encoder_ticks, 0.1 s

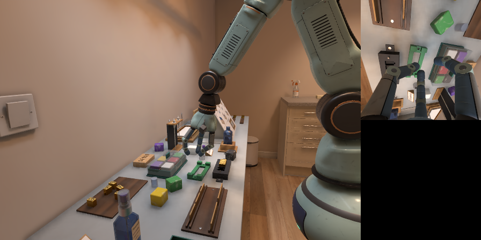R joints 5 7 131 5 21 8, 385 -33 103, 22 0 -98, 93 -31 21, 26, tips 0 -12 146, 34 20 146, -10 6 147. Torso joints 276. Base. Camera 178 640 369, 37 -91 -20, -93 -36 -4
2110,2128,3541,2103,2291,2141,26,0,-12,146,34,20,146,-10,6,147,276,0,0,2048

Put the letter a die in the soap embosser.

2061,2154,3509,2082,2250,1979,26,0,-12,146,34,19,146,-10,5,146,276,0,0,2048
